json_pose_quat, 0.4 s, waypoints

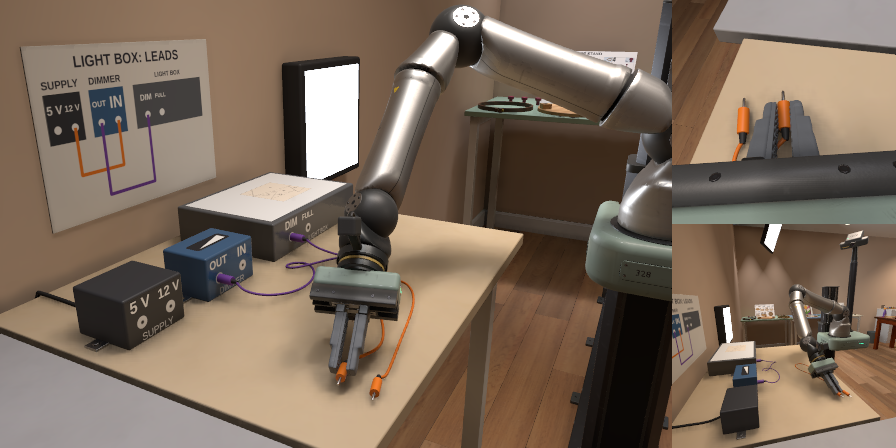R 548 -336 828, 79 21 -58, 25 -97 0, 10. Base. Camera 1092 -58 1220, -83 -44 -33, -47 88 0
{"arm": {"position": [0.548, -0.336, 0.828], "rotation": [0.059, -0.882, -0.113, -0.453], "gripper": 0.010}, "base": [0.000, 0.000, 0.000]}

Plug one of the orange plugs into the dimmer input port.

{"arm": {"position": [0.516, -0.373, 0.855], "rotation": [-0.029, -0.889, 0.057, -0.454], "gripper": 0.000}}
